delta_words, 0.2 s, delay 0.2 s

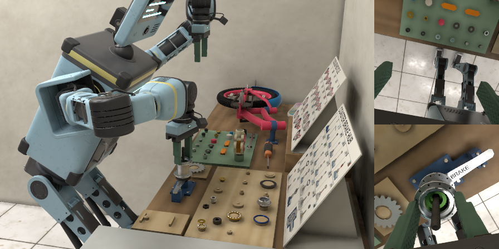R -17 519 1237, 0 100 0, -56 0 -83, 45. L 51 273 1642, 0 100 0, -25 0 -97, 110. Base. Camera 627, 0 32 95, 100 1 0

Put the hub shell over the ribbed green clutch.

R right 1 down 3 near 1 close 10 L right 0 B500500500
